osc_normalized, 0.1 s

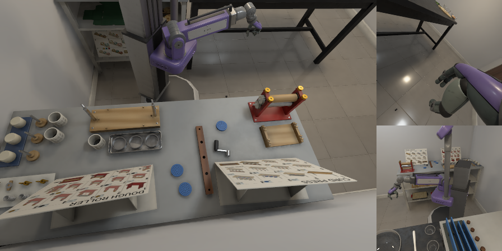R 481 420 837, 0 0 -100, 72 69 0, 40, tips 15 20 122, 24 75 123, 6 75 123, -9 32 78, -18 32 70. Base. Camera 520 -895 1705, -13 42 -90, 90 43 7

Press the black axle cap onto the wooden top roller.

[0.000, -0.002, -0.050, 0.000, 0.000, 0.000, 0.12, 0.000, 0.000, 0.000, 0.000, 0.000, 0.000, 0.000, 0.000, 0.000, 0.000, 0.000, 0.000, 0.000, 0.000, 0.000, 0.000, 0.000, 0.000]
